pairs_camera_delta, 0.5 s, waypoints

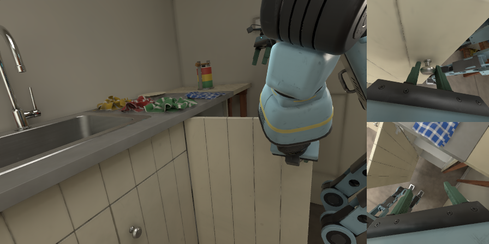R 365 -288 919, -21 96 20, -15 -23 96, 80. L 360 112 603, 54 40 74, 79 6 -60, 36. Base. Camera 1064, -12 -96 -26

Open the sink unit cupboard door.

R: position x=+0 y=+0 z=+0 | L: position x=-22 y=+10 z=-29 rotation rx=+1.1 ry=+5.3 rz=+2.0 grip=-10 | base forward=+0 left=+0 turn_left=+0.0
